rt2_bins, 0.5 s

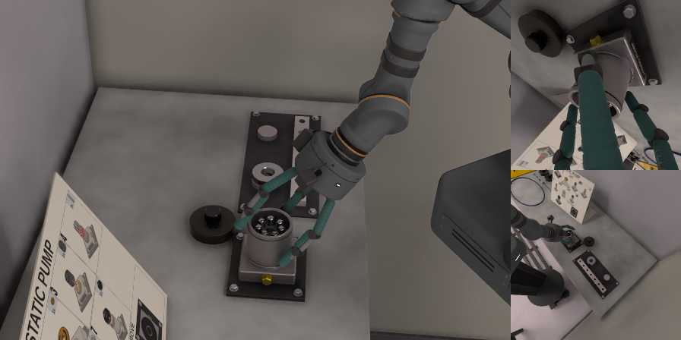R 300 378 925, 19 55 -82, -28 -77 -58, 92. Camera -591 926 1880, 68 -40 -62, -49 -87 3

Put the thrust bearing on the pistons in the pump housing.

0 130 127 134 126 128 126 59
